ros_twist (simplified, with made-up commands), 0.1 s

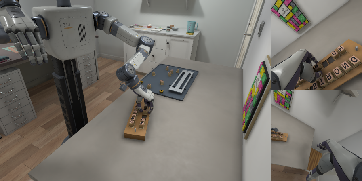R 469 -328 1261, 0 0 -100, 100 0 0, 96, tips 15 -12 123, 21 106 124, 4 106 125, -13 107 122, -28 104 102. L 603 60 905, 0 0 -100, -88 -48 0, 16, tips 16 -26 124, 15 -68 125, 7 -46 67, -10 -40 59, -22 -40 53. Base. Camera 1046 -487 1434, -59 63 -50, 73 69 1

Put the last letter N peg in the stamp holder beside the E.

right_twist: {linear: {x: 0.000, y: 0.000, z: 0.000}, angular: {x: 0.00, y: 0.00, z: 0.00}}
right_gripper: {position: 0.096}
right_thumb: {thumb_x: 0.000, thumb_y: 0.000, thumb_z: 0.000}
right_index: {index_x: 0.000, index_y: 0.000, index_z: 0.000}
right_middle: {middle_x: 0.000, middle_y: 0.000, middle_z: 0.000}
right_ring: {ring_x: 0.000, ring_y: 0.000, ring_z: 0.000}
right_little: {little_x: 0.000, little_y: 0.000, little_z: 0.000}
left_twist: {linear: {x: -0.003, y: 0.000, z: 0.041}, angular: {x: 0.00, y: 0.00, z: 0.00}}
left_gripper: {position: 0.018}
left_thumb: {thumb_x: 0.000, thumb_y: 0.000, thumb_z: 0.000}
left_index: {index_x: -0.005, index_y: 0.020, index_z: 0.000}
left_middle: {middle_x: 0.000, middle_y: 0.000, middle_z: 0.000}
left_ring: {ring_x: 0.000, ring_y: 0.000, ring_z: 0.000}
left_little: {little_x: 0.002, little_y: -0.002, little_z: 0.025}
cmd_vel: {linear: {x: 0.000, y: 0.000}, angular: {z: 0.00}}
